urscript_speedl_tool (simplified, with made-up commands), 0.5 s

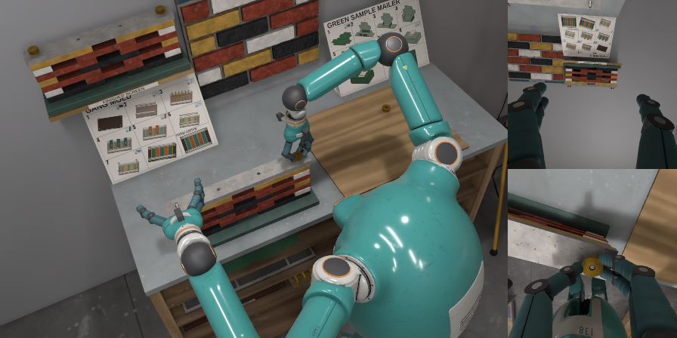R 17 1204 1080, 0 100 0, 73 0 68, 20, tips 0 -21 145, 12 16 146, -12 17 146. L -297 960 747, -40 24 88, -91 0 -41, 126, tips 0 75 145, 12 -74 147, -12 -74 147. Base. Camera 1421, -8 76 65, 99 10 0

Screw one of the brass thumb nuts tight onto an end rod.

right: speedl(in_tool([-0.001, 0.000, 0.001, 0.00, -0.01, -1.14]), a=5)
right: rq_move(188)
right: set_thumb([0.000, -0.049, 0.015])
right: set_index([0.000, 0.044, 0.011])
right: set_middle([0.000, 0.043, 0.011])
left: speedl(in_tool([0.000, 0.000, 0.000, 0.00, 0.00, 0.00]), a=5)
left: rq_move(0)
left: set_thumb([0.000, 0.000, 0.000])
left: set_index([0.000, 0.000, 0.000])
left: set_middle([0.000, 0.000, 0.000])
set_base([0.000, 0.000, 0.000])
